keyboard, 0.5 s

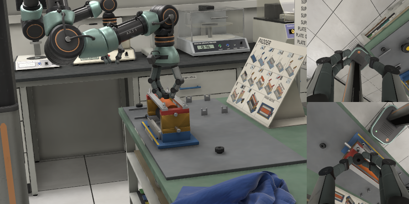R 23 336 1533, -1 100 0, -83 -1 55, 18, tips 0 -18 145, 12 17 146, -12 16 146. L -191 315 2149, 0 100 0, 83 0 -55, 32, tips 0 25 146, 12 -24 147, -12 -24 147. Base. Camera 1332, -1 23 97, 100 5 0

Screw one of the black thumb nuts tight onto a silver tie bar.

R> a6 f7 s10 x15 L> x1
